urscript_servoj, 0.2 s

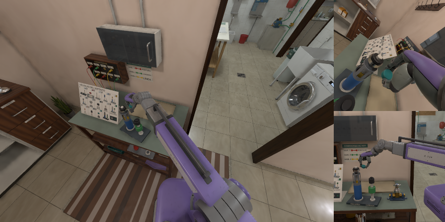R joints -37 96 71 19 -45 -31, 574 471 279, 23 19 -95, 49 83 28, 25, tips 14 25 122, 24 64 123, 7 66 123, -8 29 64, -17 31 57. Torso joints 661. Base. Head 4 49. Camera 33 178 863, 65 4 -76, 7 -100 0
servoj([-0.6498, 1.6709, 0.071, 0.3307, -0.7817, -0.5342])
rq_move(187)
set_thumb([0.014, 0.025, 0.122])
set_index([0.024, 0.064, 0.123])
set_middle([0.007, 0.066, 0.123])
set_ring([-0.008, 0.029, 0.064])
set_little([-0.017, 0.031, 0.057])
set_torso([0.661])
set_base([0.000, 0.000, 0.0000])
set_head([0.0679, 0.8558])

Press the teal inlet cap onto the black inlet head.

servoj([-0.6551, 1.7208, 0.056, 0.2862, -0.9860, -0.4655])
rq_move(227)
set_thumb([0.016, 0.038, 0.118])
set_index([0.023, 0.058, 0.122])
set_middle([0.006, 0.062, 0.121])
set_ring([-0.009, 0.029, 0.062])
set_little([-0.016, 0.031, 0.058])
